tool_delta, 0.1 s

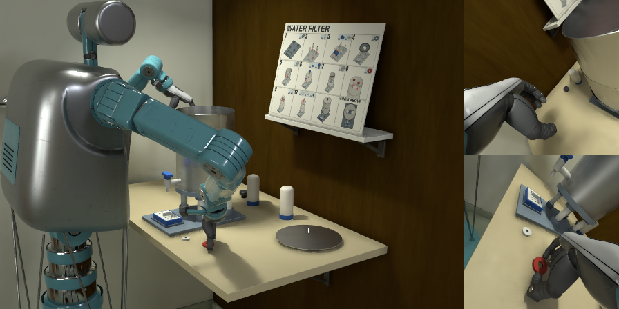R -61 622 1472, 0 100 0, -5 0 100, 22, tips 17 21 107, 17 73 108, 6 44 74. L -174 336 1912, 0 100 0, -92 0 -39, 46, tips 15 -16 124, 24 -77 125, 6 -78 126. Base. Camera 618, 0 23 97, 100 -1 0

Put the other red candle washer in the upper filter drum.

R500500500500500500496t501502500i500495500m500500500 L500500500500500500499t500500500i500501500m500500500 B500500500
